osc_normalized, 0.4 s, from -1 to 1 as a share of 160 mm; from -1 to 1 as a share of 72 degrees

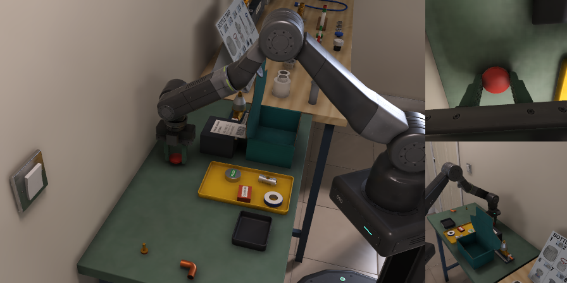R 558 -399 24, 0 0 -100, -82 57 0, 42. Base. Camera 902 676 887, -32 -75 -58, -93 37 4

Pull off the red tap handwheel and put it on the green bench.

[-0.002, 0.000, -0.037, 0.000, 0.000, 0.000, -0.16, 0.000, 0.000, 0.000]
